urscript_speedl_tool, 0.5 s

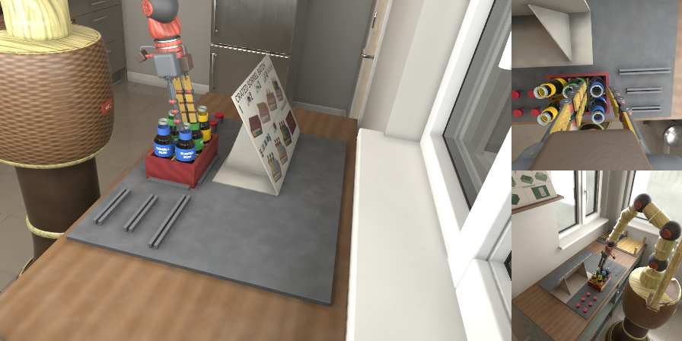R -145 451 944, 20 98 -5, -24 0 -97, 46. Base. Camera 649, 5 53 85, 100 -9 0

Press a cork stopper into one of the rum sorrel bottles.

speedl(in_tool([-0.010, -0.146, -0.076, 0.00, -0.09, -0.02]), a=5)
rq_move(161)
set_base([0.000, 0.000, 0.000])
